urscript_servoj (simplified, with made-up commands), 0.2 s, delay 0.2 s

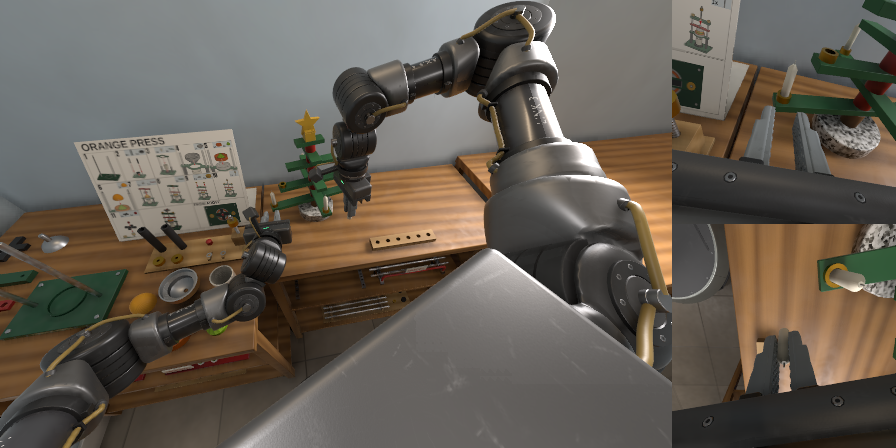R joints 115 44 -117 122 -73 10 -97, 452 -304 148, 0 -1 -100, 99 -14 0, 11. L joints 56 3 -97 96 46 -66 -139, 585 -123 110, 88 -37 -31, -39 -92 0, 20. Torso joints 659. Camera 115 -42 591, 54 -35 -76, -54 -84 0
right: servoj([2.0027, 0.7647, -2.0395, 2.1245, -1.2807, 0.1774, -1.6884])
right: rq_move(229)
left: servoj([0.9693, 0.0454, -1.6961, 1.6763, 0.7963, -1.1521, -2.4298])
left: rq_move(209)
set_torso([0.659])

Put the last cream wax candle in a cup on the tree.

right: servoj([2.0952, 0.5009, -2.0465, 1.8678, -1.2429, 0.3727, -1.6834])
right: rq_move(239)
left: servoj([0.9686, 0.0457, -1.6933, 1.6764, 0.7921, -1.1519, -2.4286])
